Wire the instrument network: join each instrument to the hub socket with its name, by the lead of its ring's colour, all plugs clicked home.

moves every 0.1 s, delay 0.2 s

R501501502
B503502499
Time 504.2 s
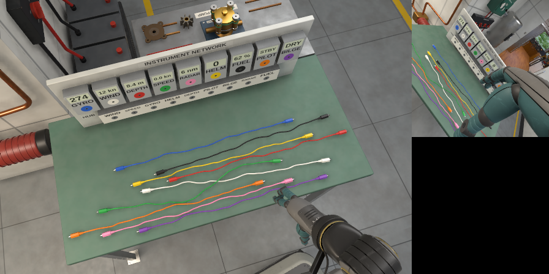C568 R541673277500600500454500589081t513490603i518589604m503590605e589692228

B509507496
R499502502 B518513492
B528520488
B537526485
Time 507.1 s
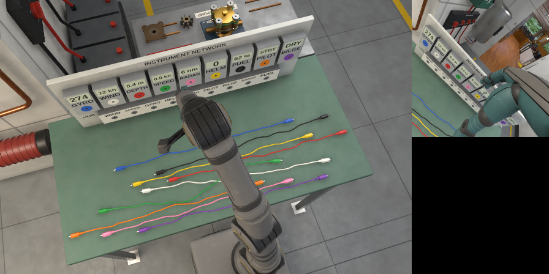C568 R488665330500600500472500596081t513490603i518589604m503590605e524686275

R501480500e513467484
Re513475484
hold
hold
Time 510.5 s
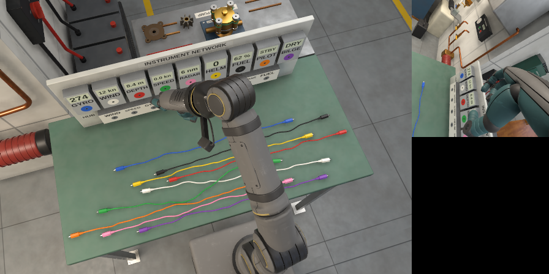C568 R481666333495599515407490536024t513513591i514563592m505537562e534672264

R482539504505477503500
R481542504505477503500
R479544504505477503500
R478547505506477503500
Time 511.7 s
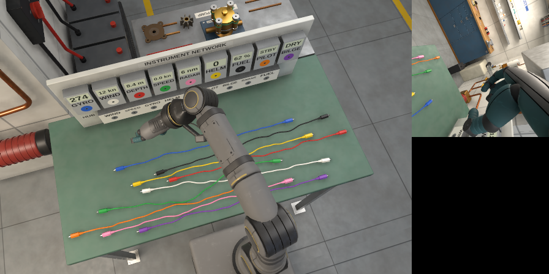C568 R458711337470593519413481455022t514515591i514563592m505537562e530673273

R472560502508480505500
R471560502508480505500
R471560502508480505500
R471560502509481504500
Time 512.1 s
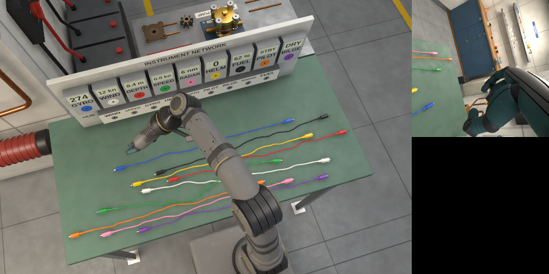C568 R448730338461590519427482434022t514515591i514563592m505537562e523677283

R471560502509481504500
R472559501510481504500
R472559501510480504500
R473557501511480505500
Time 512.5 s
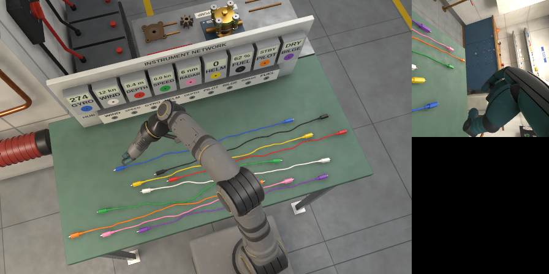C568 R438750338453586517445486418022t514515591i514563592m505537562e516685294

R475555500511481505500e474537521
R478551500512481504500
R482545500512482504500
R486537499512483503500
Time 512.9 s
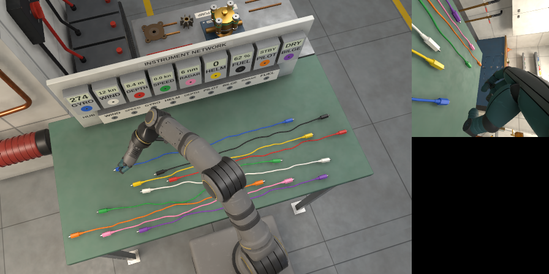C568 R428769339444582515466494406022t514515591i514563592m505537562e507697304

R490527499511486503500
R494518499509489502500e496514506
R498510500
hold
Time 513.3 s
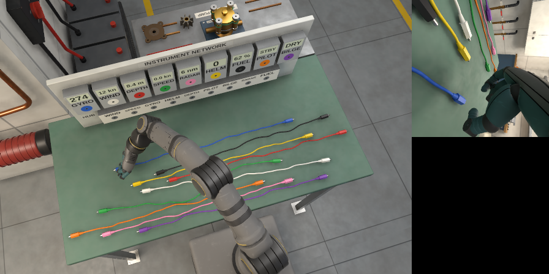C568 R423782338438577514486507401022t514515591i514563592m505537562e501707307

R501502501501499500500
hold
hold
hold
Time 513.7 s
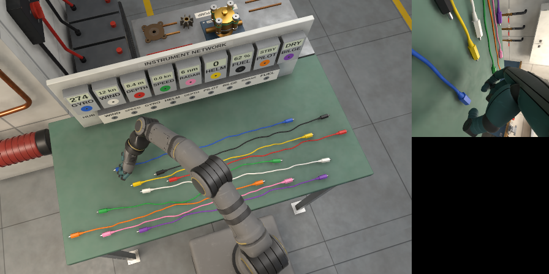C568 R422784338437576514491511401022t514515591i514563592m505537562e501709309

hold
hold
R501501500
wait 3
R496505500t500505500i500495500
R492510500500501500500
R491515500i500495500
R492516500500502500500t500503500i500495500
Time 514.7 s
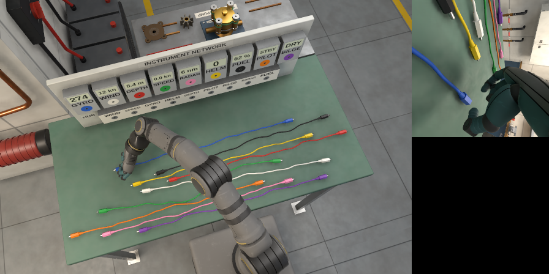C568 R422785338437576514492511401019t514517591i514561592m505537562e501709309

R495516500i500495500
R497514501i501495500
R499511500t501502500i501495500
R500508500t501503500i501495500
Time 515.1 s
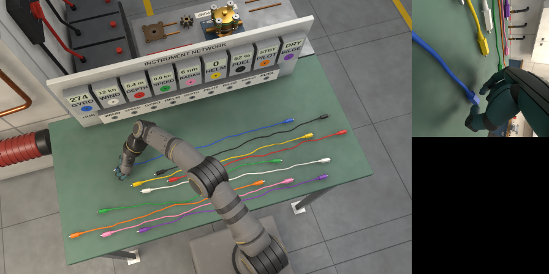C568 R419790338437576515490511401012t514521591i514555592m505537562e499713309

R500505500t501504500i501495500
Rt500504500i500496500
R501504502500501500500t500502500
Rt501508496i502492496m500500499
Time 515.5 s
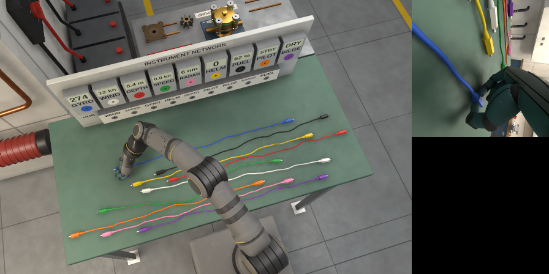C568 R419792338437576515490511401007t515524591i515551592m505537562e499715310

Rt502518490i504484489m500500497
R501503501500500500500t503524484i505479482
R501502501499501499500t503522486i505479484m500500497
R500499501498504497500t503524484i505478483m500500497
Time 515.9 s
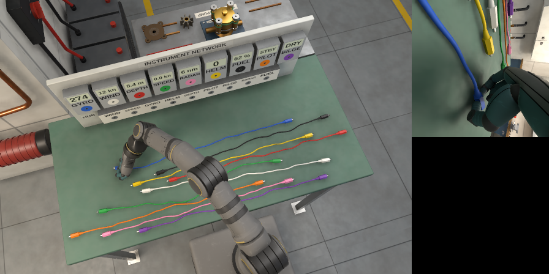C568 R419792338437576515489511401003t515527590i516549591m505537561e499715310

R501495502497509494500
R501490503495514491500m500500497
R503485505494517489500t502521486i505480485
R504484507494519488500t501517489i504483488m500500497
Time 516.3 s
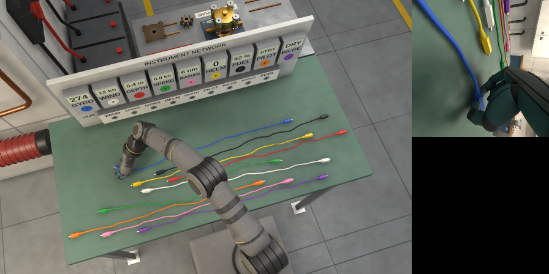C568 R419791339441579517484509402003t516527591i516549591m505537557e498714309

R506484510495520488500t500512492i502486492
R508484513496521488500t499508495i502491495m500500498
R510484516497522489500t499505497i501493497m500500498
R513485519498523490500
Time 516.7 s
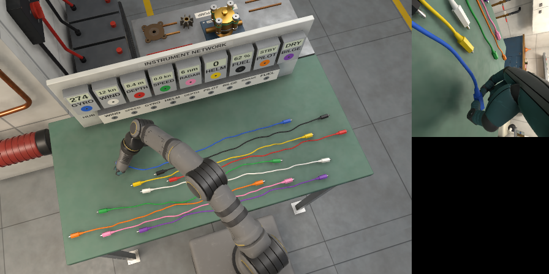C568 R421786341457587523464506407003t516527591i516548592m505537554e498710307

R516485522499523492500m500501499
R518485525501524494500i501493496
R522486528502524496500t501507497
R524487530504524498500t501509496i502491495
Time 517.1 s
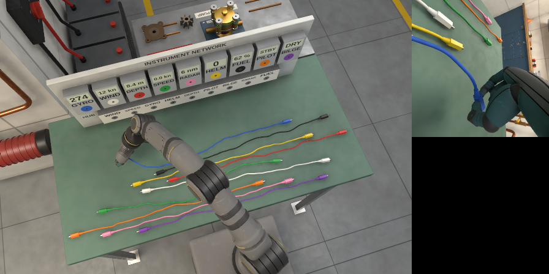C568 R426781348474592530441509420004t515526590i515548592m505537553e499705304

R527488531505524501500
R530489531506523504500
R533491531506523507500e519480494
R535494530506521509500
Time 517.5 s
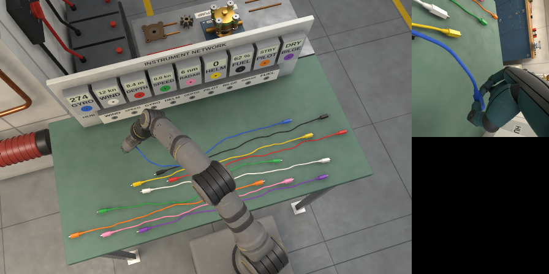C568 R434776358485591539422513439004t515527590i516548592m505538553e502698302

R534497529506520511500
R531501528506518511500
R525503526506514511500
R516505521504510508500
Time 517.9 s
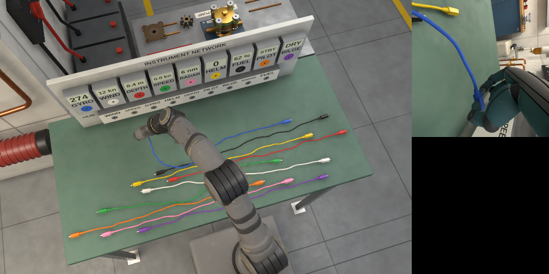C568 R445774369486586549408507461004t515527590i516548592m505538553e510692301

R509504515503506505500
hold
hold
R500501501
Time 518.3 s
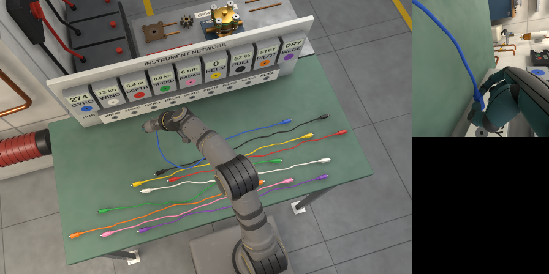C568 R450775375485583554404501472004t515527590i516548592m505538553e516692303

hold
hold
R502501505500499501500
R504501511499498500500
R505501517499497500500
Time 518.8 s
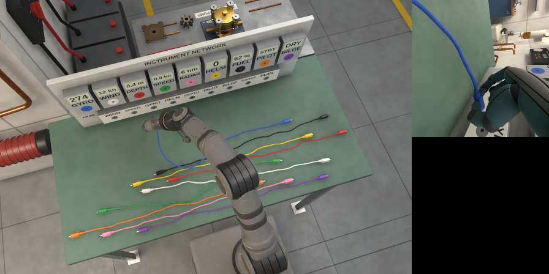C568 R451775376485582555404501473004t515527590i516548592m505538553e516692304

R504501519499497500500
R503502518500497500500
R502501515
R501501509500498500500
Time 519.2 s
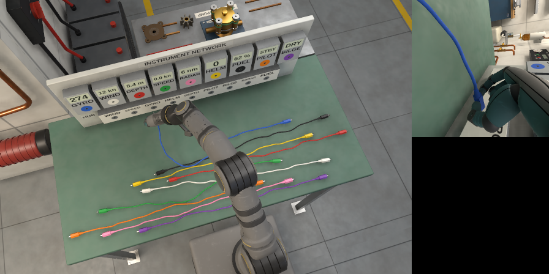C568 R452775381483583553405500470004t515527590i516548592m505538553e516695306

hold
hold
hold
R499500502
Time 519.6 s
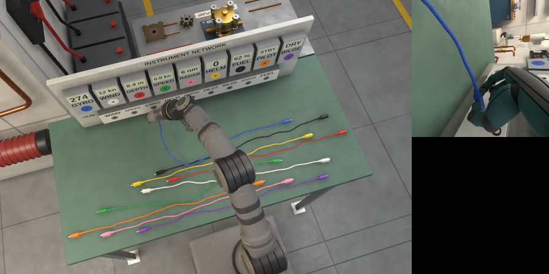C568 R452775384482583553405500468004t515527590i516548592m505538553e515698309

R499500503
R498500505
R498501506t502509497
R499501506
R499501505
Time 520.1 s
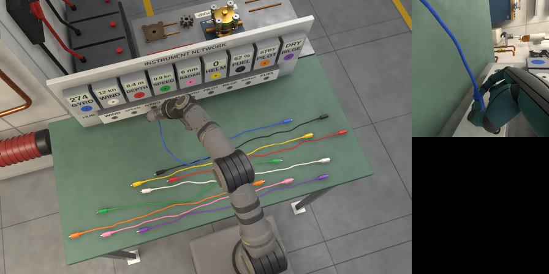C568 R451775385482583553405500468004t515527590i516548592m505538553e515698309

Rt501509496i501490494
Rt500511495i501489493
Rt501513494i502487492
Rt501514493i502486491
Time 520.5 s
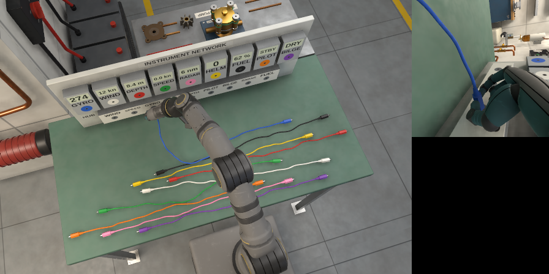C568 R451775386482583553405500468004t516527591i516548592m505538553e514700310

Rt501516492i502485490
Rt501518491i504484489
R501501503t502523486i505479484
R502501506t502526482i506477480
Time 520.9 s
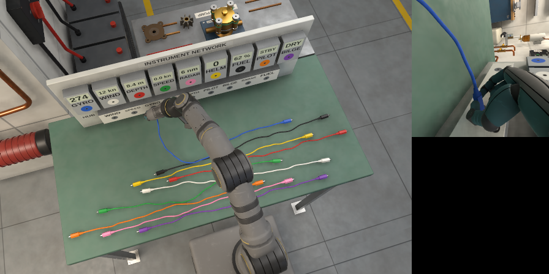C568 R451775386482583553405500468004t516527591i515548592m505538553e514700310

R502501508i506476480
R501501510
R500501511i506476479
R501501512
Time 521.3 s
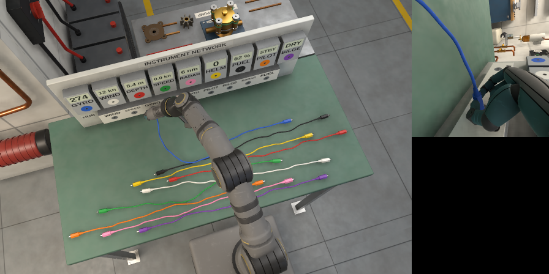C568 R451775387482583553406500467003t517527591i516548592m505538553e514700310

R502501512
R503500513
R502500513t501525482i505476481
hold
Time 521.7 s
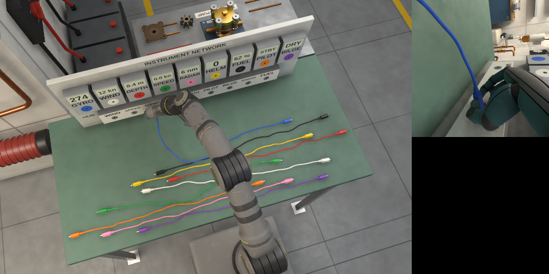C568 R450775388481583552406500467002t518528591i516548591m505538553e513702311

hold
hold
R504501507t500520487i504479485
R504501504t499508496i501491495
R505501503t500499500i500499500
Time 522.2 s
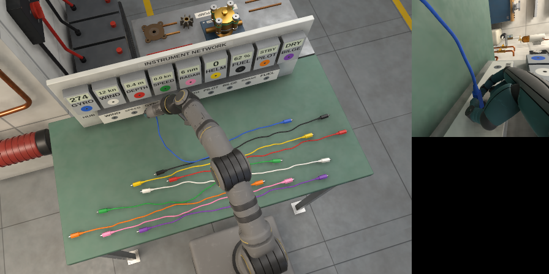C568 R450775389481583552406500466002t520529590i516548592m505538553e513703312

R505501502t500498500i500501500
R504500501t500497500i501501499
R503500500t500497500i500501499
R503497500t499495500i500504499m500500501
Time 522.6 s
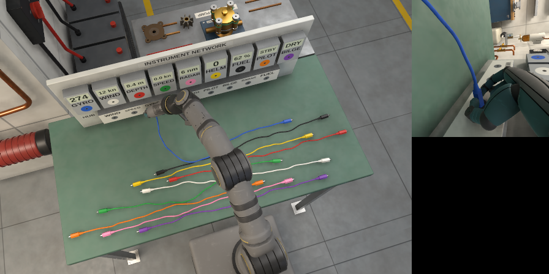C568 R451775389482583553405500467004t520528590i515551593m505538553e514702311

R502493499t497494501i499507499m500499505
R502486498t496496501m500500505
R501481496t496498501i498504499m500500505
R501480496i499500499m500500505
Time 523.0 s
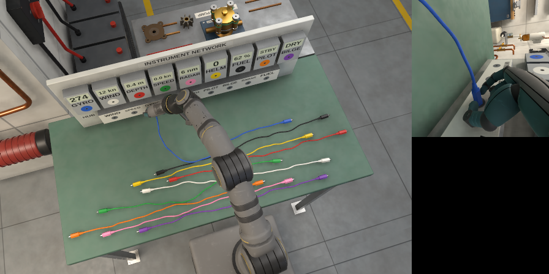C568 R452773389482583553405500468012t518522590i515557592m505537555e514701311

R501483497
R501489498i500499500m500499503
Rm500500502
Rt499500500
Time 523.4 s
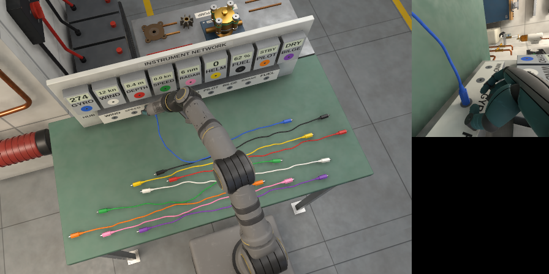C568 R452767388482583553405500468014t515521591i514558591m505537561e515697308

hold
hold
R503499498500504500500t499495500i499504500
R507496495500508500500
R517494493501513500500
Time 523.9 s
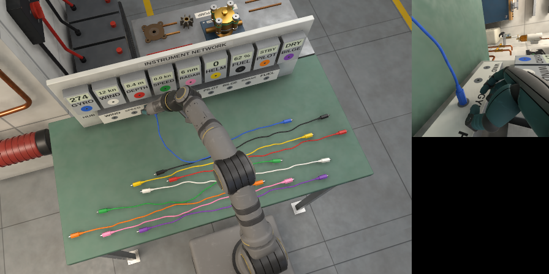C568 R452766387482583553405500468014t514521591i514558591m505537562e515696308

R529493493501517500500e508475478
R542494494501520499500i500501500
R550496495500522499500
R555498497500523498500
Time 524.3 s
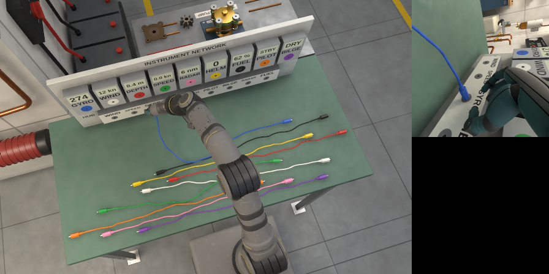C568 R458764385490582556402500483021t513517591i514562591m505537562e517691303

R557500498500523498500
R557500499501523498500
R558501499501523498500
R558502499500523498500
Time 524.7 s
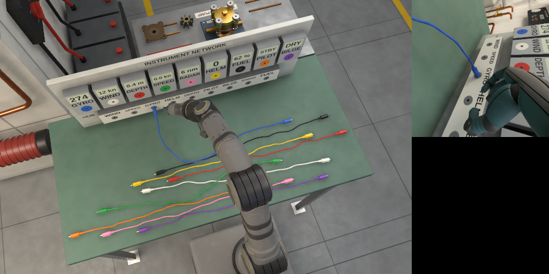C568 R477763384506582557400502509021t513516591i514563591m505537562e522683295

R558503499500522497500
R558503500500522497500
R557504500500522497500
R557504500501523497500
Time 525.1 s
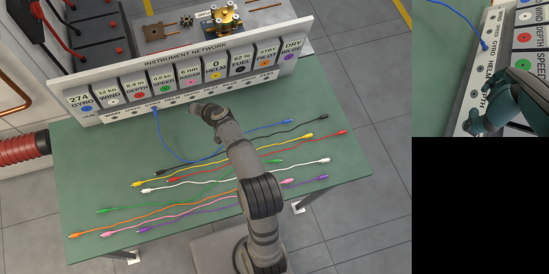C568 R497763384523581553406504534021t513516591i514563591m505537562e527679290

R558505499501523496500
R559506499500523496500
R560507499500522495500e512499499
R560508499501522495500e517500502
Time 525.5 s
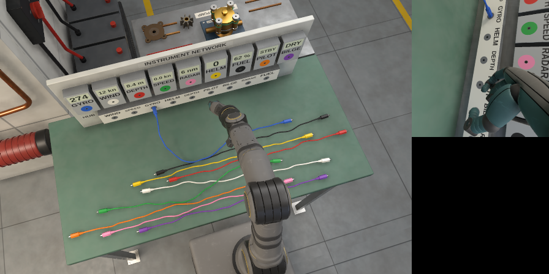C568 R517764384539580546418507558021t513516591i514563591m505537562e530677287

R560509499501521495500e518501504
R561510499502521496500
R561512500502521496500
R562516500502521495500
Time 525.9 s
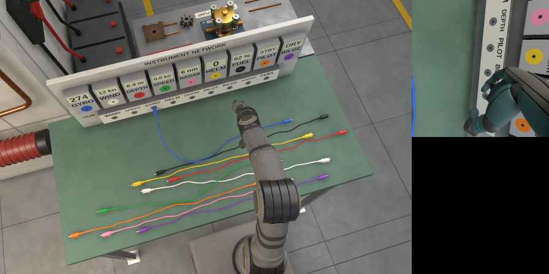C568 R537766383553577535436510576021t513516591i514563591m505537562e535677287

R560520500501520495500
R557526500501519494500
R552531500502518495500
R541533500502516495500
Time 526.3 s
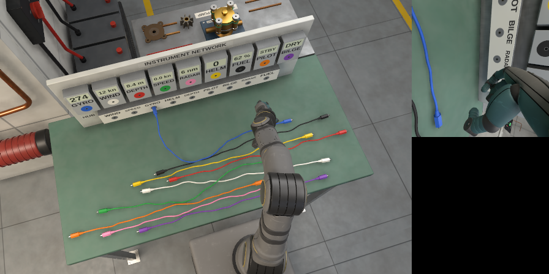C568 R558771382564574522456511589021t513516591i514563591m505537562e539679291

R529532501502513496500
R516526501501509497500
R508519501501506498500
R503511501
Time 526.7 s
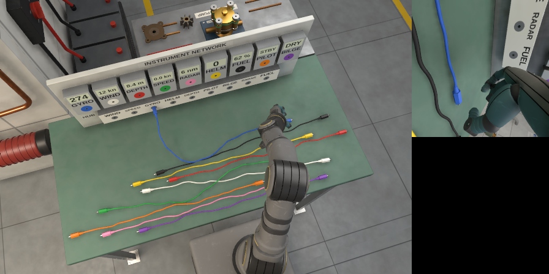C568 R572781382571570511473512596021t513516591i514563591m505537562e543685299

hold
hold
hold
R503505501t500503500i500497500
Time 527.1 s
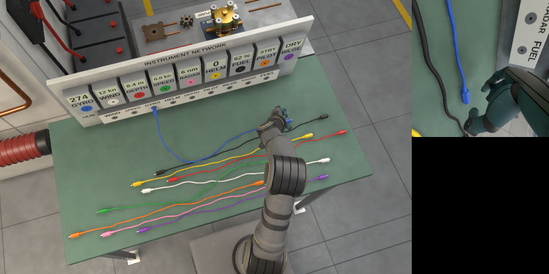C568 R573785382572569509477511597021t513516591i514563591m505537562e544688303

R505509502t501505500i501495500
R506513503500499500500
R505515503i501495500
R503515502i500495500
R502514501t500501500i500495500
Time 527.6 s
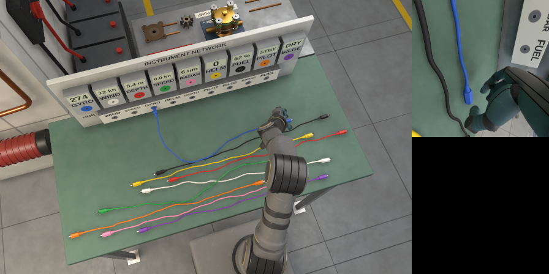C568 R574787383572569509477511597015t514520591i514559591m505537562e544689304

R501511501t500502500i500495500
R501508500t500503500i500495500
R500505500t500504499i500495500
Ri500496500
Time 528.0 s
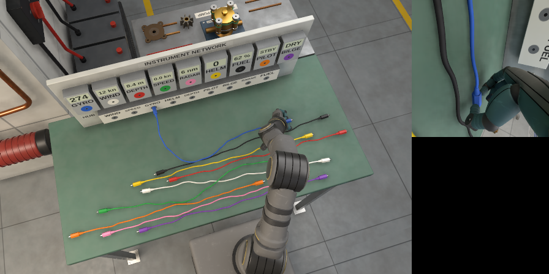C568 R575791383572569510476511596011t514522591i515553591m505537562e546692307

Rt500503500
Rt500499500i500499500
Rt501508496i502491495m500500499
Rt502518490i504483488m500500497
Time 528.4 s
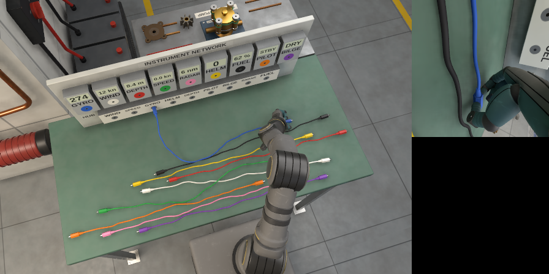C568 R575792384572569510476511597006t514525590i515550592m505537562e546692307

R499501499499499501500t503524485i505478483
R498498498498497502500i505479484m500500497
R493494496498494503500t504525483i505478483m500500497
R485488493497491505500t504524484i505479484e504486484
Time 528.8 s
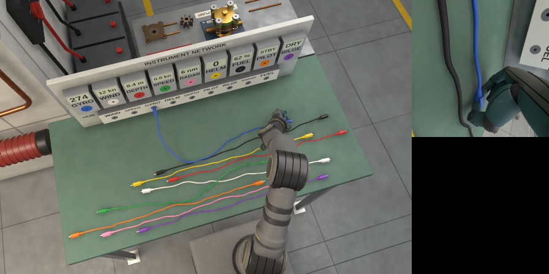C568 R575792383572569510476511596004t514527590i516548591m505537560e546692307

R472483489497489507500t503520487i504482487m500500497
R459479484496487508500t502516490i503485490
R449478480495485509500t500511493i502489493m500500498
R443478478495485510500t500508495i502492495m500500498
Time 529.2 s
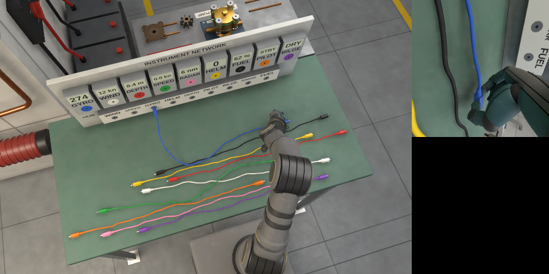C568 R571789382567573514467512594003t515527591i515548592m505537557e547688303

R440479478496485510500t500509495i501491495m500500498
R438480479496486510500i500490495m500500498
R438481480496486510500t501513494i501488493m500501498
R437481481496486511500t502516491i503485490
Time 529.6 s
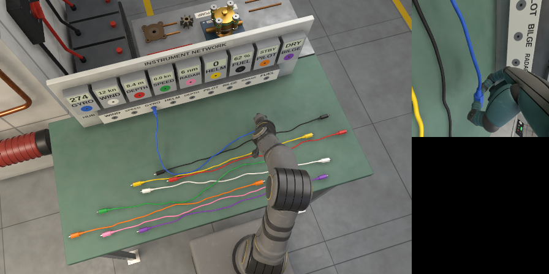C568 R552781375556580521451512586003t515527590i517548591m505537554e542680292

R437482481497485511500t502517490i503484489
R437482482498485511500
R437483483498486511500i503485490
R437483484498486511500
